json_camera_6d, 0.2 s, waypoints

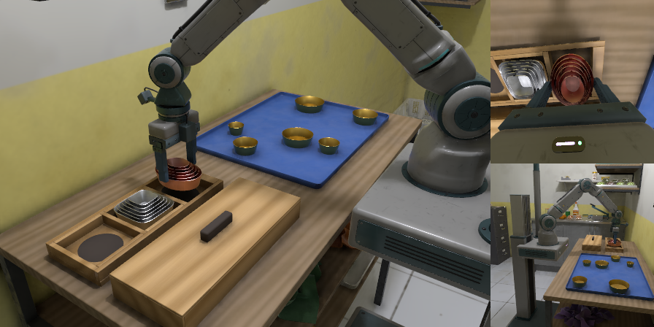R -149 8 951, 0 88 48, 54 -40 74, 83. Base. Camera 540, 0 -88 -48
{"arm": {"position": [-0.149, 0.008, 0.951], "rotation": [-0.840, -0.262, 0.475, 0.542, -0.399, 0.739], "gripper": 0.083}, "base": [0.000, 0.000, 0.000]}

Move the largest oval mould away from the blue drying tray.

{"arm": {"position": [-0.149, 0.025, 0.960], "rotation": [-0.840, -0.263, 0.475, 0.543, -0.398, 0.740], "gripper": 0.077}, "base": [0.000, 0.000, 0.000]}
